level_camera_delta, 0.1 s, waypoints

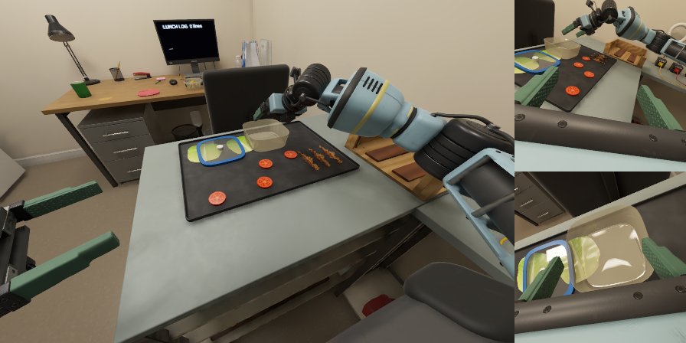R 53 252 577, -36 66 65, 92 17 34, 110. L -213 190 135, 73 7 68, 69 -4 -73, 110. Base. Head -22 41. Camera 375, 0 66 75, 100 0 0

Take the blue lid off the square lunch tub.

R499500499500499501500 L500500499 B509453508 E499500
